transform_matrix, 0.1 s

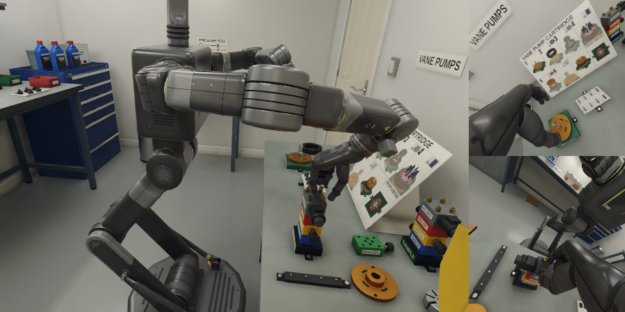R 422 -271 174, 0 0 -100, -98 22 0, 7, tips 15 31 124, 15 63 126, 6 44 72, -10 41 64, -22 40 59. L 414 190 247, 0 0 -100, -100 2 0, 72, tips 15 -3 125, 23 -90 126, 6 -91 126, -10 -40 66, -22 -39 59. Base. Camera 245 -865 530, -7 91 -41, 99 9 4
right matrix: -0.218 -0.976 0.000 0.422 -0.976 0.218 0.000 -0.271 0.000 0.000 -1.000 0.174; gripper: 0.007; thumb: 0.015 0.031 0.124; index: 0.015 0.063 0.126; middle: 0.006 0.044 0.072; ring: -0.010 0.041 0.064; little: -0.022 0.040 0.059
left matrix: -0.017 -1.000 0.004 0.414 -1.000 0.017 -0.001 0.190 0.001 -0.004 -1.000 0.247; gripper: 0.072; thumb: 0.015 -0.003 0.125; index: 0.023 -0.090 0.126; middle: 0.006 -0.091 0.126; ring: -0.010 -0.040 0.066; little: -0.022 -0.039 0.059
base: 0.000 0.000 0.000

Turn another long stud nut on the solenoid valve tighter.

right matrix: -0.201 -0.980 -0.001 0.422 -0.980 0.201 0.000 -0.271 0.001 0.001 -1.000 0.169; middle: 0.006 0.044 0.074; ring: -0.010 0.041 0.065; little: -0.021 0.040 0.058
left gripper: 0.073; thumb: 0.015 -0.002 0.125; index: 0.023 -0.091 0.126; little: -0.021 -0.039 0.059
